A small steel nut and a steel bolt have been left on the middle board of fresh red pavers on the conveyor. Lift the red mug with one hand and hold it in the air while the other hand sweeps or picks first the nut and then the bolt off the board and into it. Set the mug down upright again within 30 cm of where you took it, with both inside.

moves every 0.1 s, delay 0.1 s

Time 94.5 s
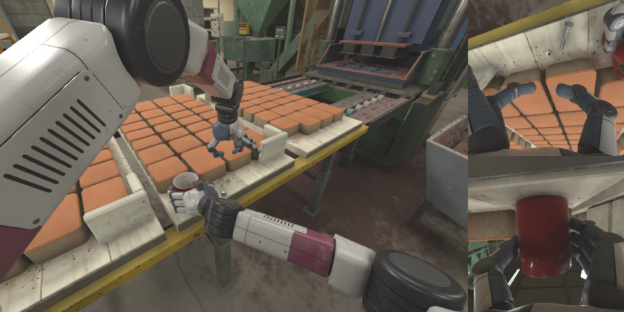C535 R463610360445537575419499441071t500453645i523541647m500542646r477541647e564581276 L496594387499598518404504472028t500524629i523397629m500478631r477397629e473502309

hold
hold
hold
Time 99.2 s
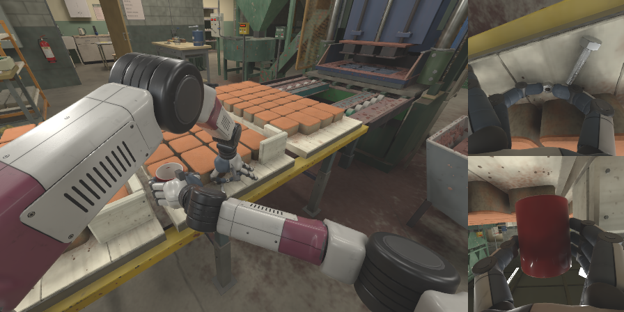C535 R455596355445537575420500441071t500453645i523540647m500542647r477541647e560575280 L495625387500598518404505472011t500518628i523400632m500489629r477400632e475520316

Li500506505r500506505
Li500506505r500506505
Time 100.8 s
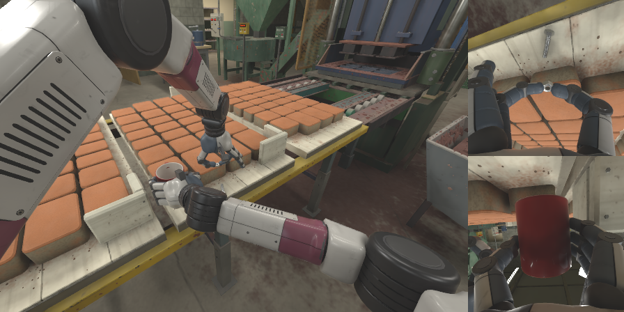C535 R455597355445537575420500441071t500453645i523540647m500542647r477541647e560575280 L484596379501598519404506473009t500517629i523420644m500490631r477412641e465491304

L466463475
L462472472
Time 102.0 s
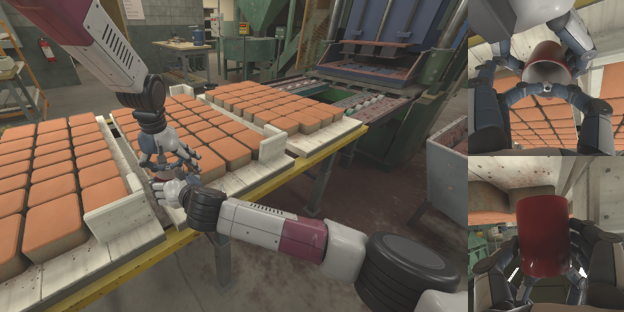C535 R455596355445537575420500441071t500453645i523540647m500542647r477541647e560575280 L454586357500598518404505472009t500517629i523420645m500490631r477412641e446473290

Lt500496498i500501500m500507497
Lt500499499i500501500m500502499r500499500
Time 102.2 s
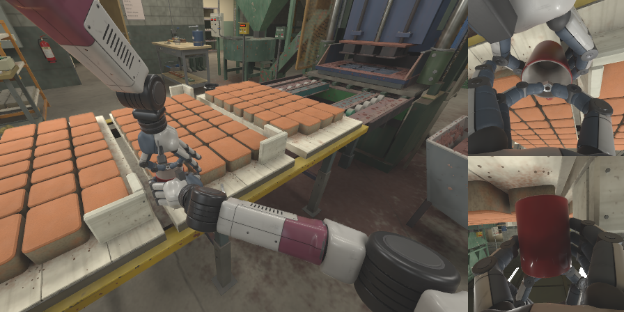C535 R455597355445537575420500441071t500453645i523540647m500542647r477541647e560575280 L454586357500598518404505472009t500517629i523420645m500490631r477412641e447473290

Lt500501500i500499500m500499500
Lt500502500i500499500m500498500
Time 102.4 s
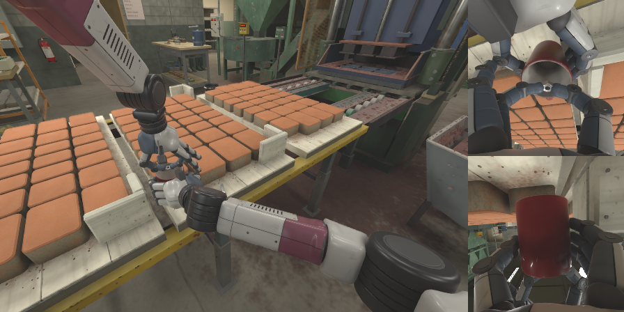C535 R455596355445537575420500441071t500453645i523540647m500542647r477541647e560575280 L454586357500598518404505472011t500517629i523421645m500489632r477413641e447473290

Lt500504500m500497500
Lt500505500m500496499r500501501
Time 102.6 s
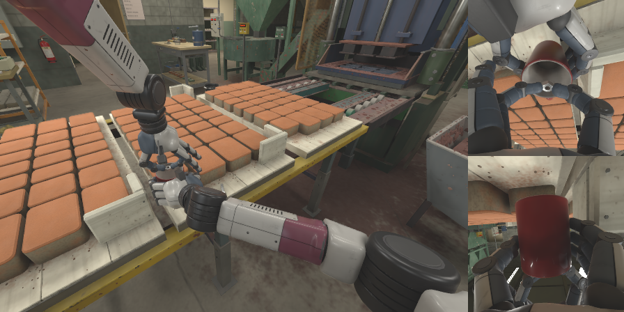C535 R455597355445537575420500441071t500453645i523540647m500542647r477541647e560575280 L454586357500598518404505472014t500518629i523420645m500487632r477412641e447473290

Lt500507500i500489494m500491499r500493495
Lt500503500i500487492r500490492
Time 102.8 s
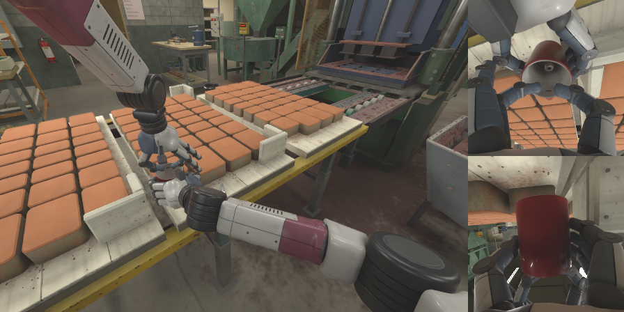C535 R455597355445537575420500441071t500453645i523540647m500542647r477541647e560575280 L454586357500598518404505472020t500522629i523418644m500484631r477411640e447473290

Li500488493m500495500r500493495
Li500488491m500498500
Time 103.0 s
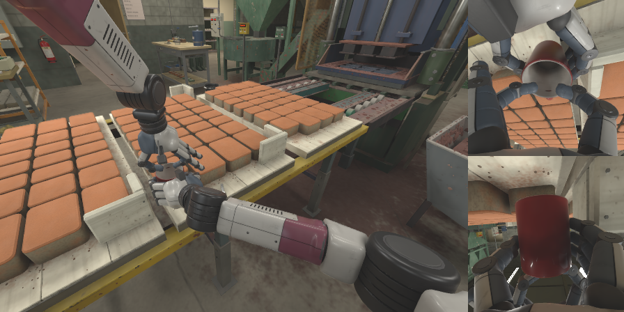C535 R455597355445537575420500441071t500453645i523540647m500542647r477541647e560575280 L454586357500598518404505472026t500523629i523410639m500479631r477407637e447473290

Li500489491r500490492
Lr500493494
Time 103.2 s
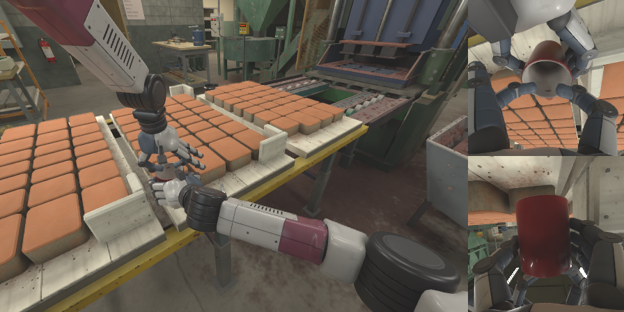C535 R455597355445537575420500441071t500453645i523540647m500542647r477541647e560575280 L454586357500598518404505472026t500523629i523404635m500479631r477404635e447473290

Li500493494r500496496
Li500496496r500496497
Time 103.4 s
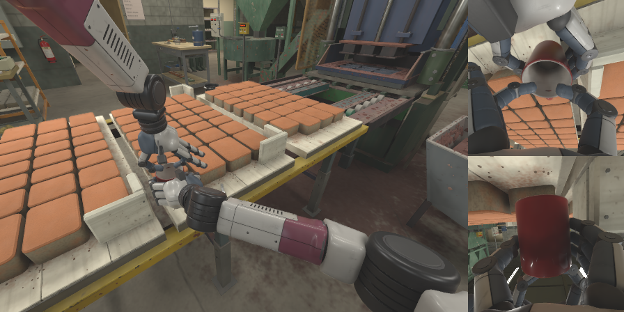C535 R455597355445537575420500441071t500453645i523540647m500542647r477541647e560575280 L454586357500598518404505472026t500523629i523402633m500479631r477401632e447473290

Li500496496
Lr500497498
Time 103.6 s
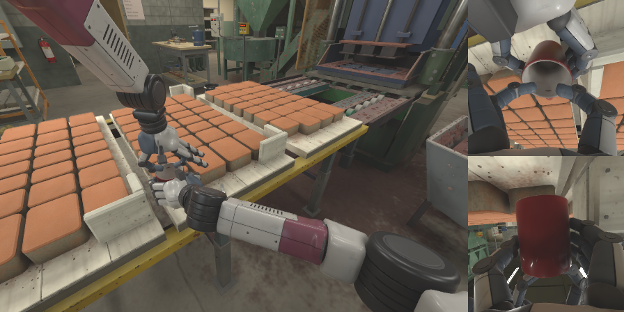C535 R455597355445537575420500441071t500453645i523540647m500542647r477541647e560575280 L454586357500598518404505472026t500523629i523399631m500479631r477401632e447473290

L502497500r500496496
L505492502i500499499r500498498
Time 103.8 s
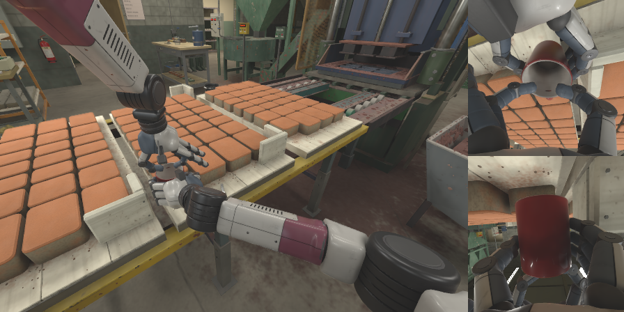C535 R455597355445537575420500441071t500453645i523540647m500542647r477541647e560575280 L455585357500598518404505472026t500523629i523398629m500479631r477399631e447473290

L516489507499501500500r500498498
L531491515497502500500
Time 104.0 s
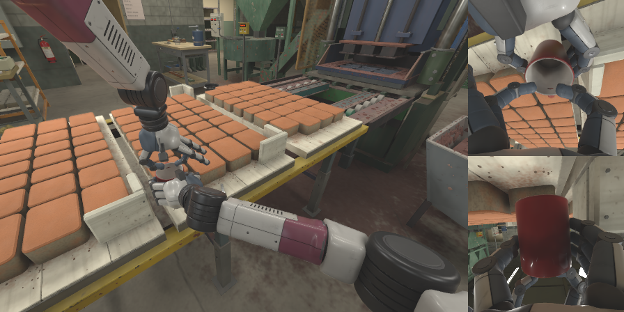C535 R455596355445537575420500441071t500453645i523540647m500542647r477541647e560575280 L457583358500598517404505473026t500523629i523398629m500479631r477398630e448473289

L543498521495503500500
L547507523495503500500
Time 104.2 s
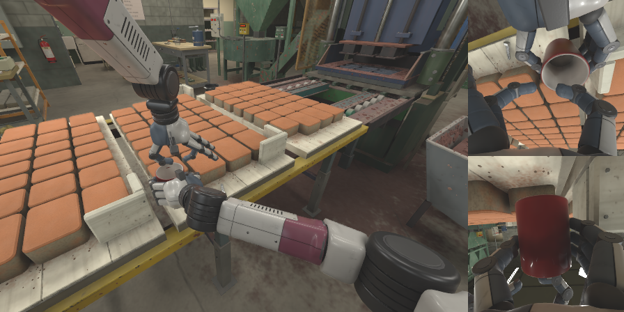C535 R455597355445537575420500441071t500453645i523540647m500542647r477541647e560575280 L466582363500599514403504475026t500523629i523398629m500479631r477398629e453476293

L544518522495504499500
L539531519495504499500
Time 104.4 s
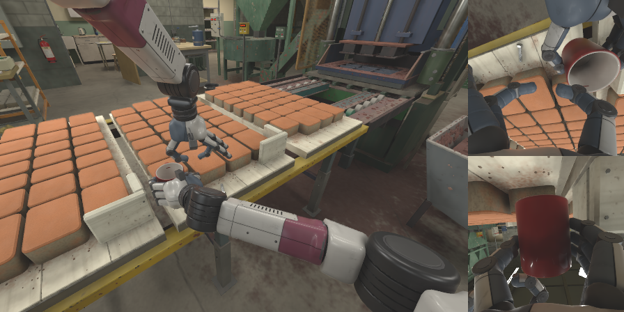C535 R455597355445537575420500441071t500453645i523540647m500542647r477541647e560575280 L475585367501599510403503477026t500523629i523398629m500479631r477398629e458482298

L532542515495503499500
L526548512496503499500
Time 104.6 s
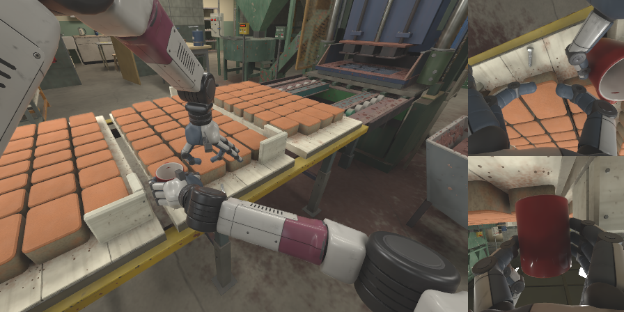C535 R455597355445537575420500441071t500453645i523540647m500542647r477541647e560575280 L482594370501600506402502479026t500523629i523398629m500479631r477397629e462490305

L521549510497503499500
L517549509497503499500
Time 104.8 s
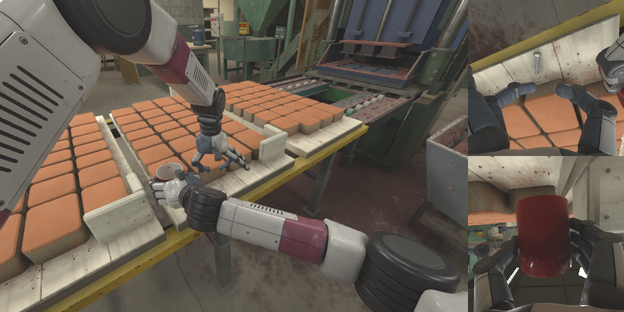C535 R455596355445537575420500441071t500453645i523540647m500542647r477541647e560575280 L487604372501600503402502481026t500523629i523398629m500479631r477397629e465499310

L513542507497503499500
L507530503
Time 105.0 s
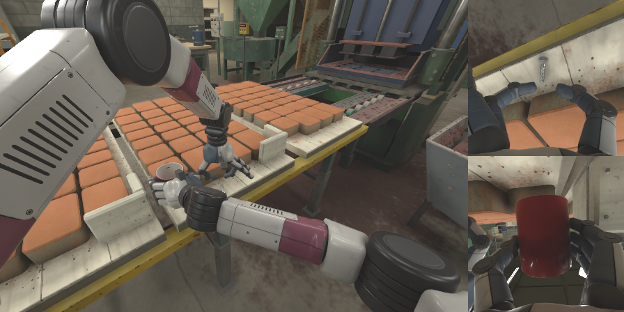C535 R455597355445537575420500441071t500453645i523540647m500542647r477541647e560575280 L490614374502600500401502483026t500523629i523398629m500479631r477397629e466508314

L502516501
L500506500
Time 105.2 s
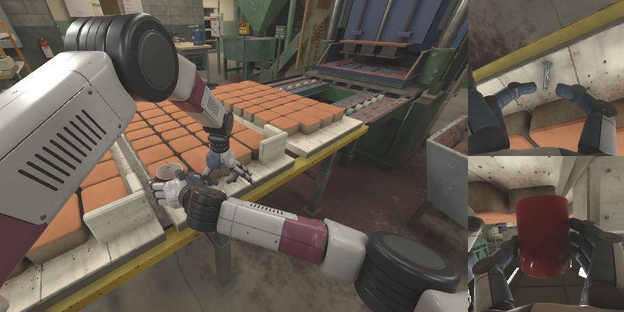C535 R455596355445537575420500441071t500453645i523540647m500542647r477541647e560575280 L491617374502600500401502484026t500523629i523398629m500479631r477397629e467510315

L500502500
hold
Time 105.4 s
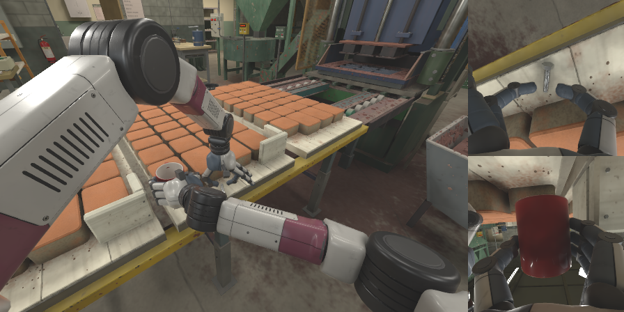C535 R455596355445537575420500441071t500453645i523540647m500542647r477541647e560575280 L491618374502600500401502484026t500523629i523398629m500479631r477397629e467511316

hold
hold
hold
